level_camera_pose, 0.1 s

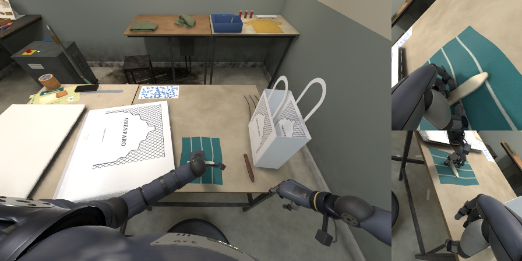R 317 616 131, 0 100 0, -68 0 73, 26, tips 15 18 124, 15 75 125, 6 44 74, -10 40 66, -21 39 60. L 24 745 337, 0 100 -1, -2 -1 -100, 21, tips 16 -22 107, 17 -72 108, 6 -44 74, -10 -41 66, -21 -39 60. Base. Camera 741, 0 80 60, 100 0 0
R579654283500600500432500573026t500500500i500500500m500500500r500500500l500500500 L506686334500600499498499400021t500500500i500500500m500500500r500500500l500500500 B500500500

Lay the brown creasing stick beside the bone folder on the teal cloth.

Rm501500500r500499500l500500501 L506681334500600499498499400023t500501500i500498500m500500499
